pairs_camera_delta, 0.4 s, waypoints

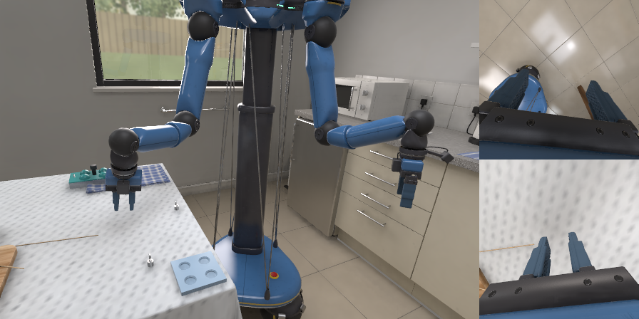R -355 140 854, -21 84 50, 94 3 33, 32. L 496 113 837, -2 96 27, -42 24 -88, 94. Base. Camera 526, 5 -94 -34

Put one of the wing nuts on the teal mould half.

R: position x=+90 y=+51 z=-103 rotation rx=-7.4 ry=-1.9 rz=-7.8 | L: position x=+0 y=+0 z=+0 | base forward=+0 left=+0 turn_left=+0.0
